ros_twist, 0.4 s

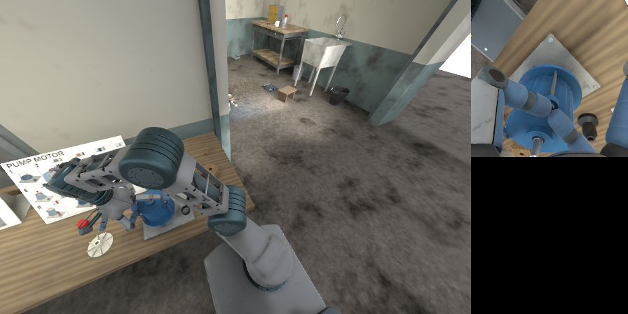R 388 381 134, 0 -19 -98, 100 0 0, 2, tips 0 -10 129, 126 0 136, 0 11 128, -125 0 137. Base. Camera 13 132 733, 62 -27 -74, -39 -92 0

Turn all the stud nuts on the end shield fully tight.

twist: {linear: {x: 0.000, y: 0.000, z: 0.000}, angular: {x: 0.00, y: 0.00, z: 0.00}}
gripper: {position: 0.013}
thumb: {thumb_x: 0.000, thumb_y: -0.035, thumb_z: 0.018}
index: {index_x: 0.000, index_y: 0.000, index_z: 0.000}
middle: {middle_x: 0.000, middle_y: 0.043, middle_z: 0.028}
ring: {ring_x: 0.000, ring_y: 0.000, ring_z: 0.000}
cmd_vel: {linear: {x: 0.000, y: 0.000}, angular: {z: 0.000}}
